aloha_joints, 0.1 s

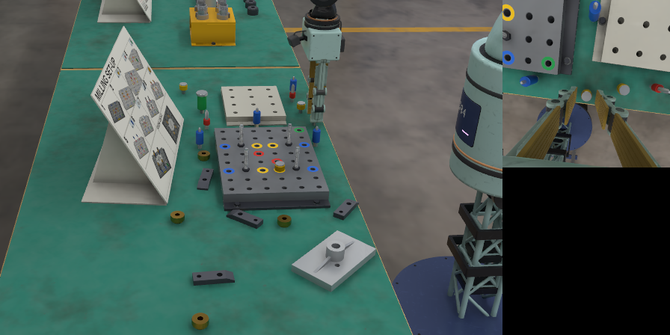R joints 15 45 140 1 -4 -15, 509 -124 40, -1 0 -100, 0 -100 0, 42. Torso joints 221. Camera 902 1644 904, -11 -86 -50, -99 11 3
[0.253, 0.782, 2.439, 0.016, -0.072, -0.270, 0.24, 0.221]

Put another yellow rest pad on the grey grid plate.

[0.254, 0.795, 2.440, 0.011, -0.089, -0.266, 0.24, 0.221]
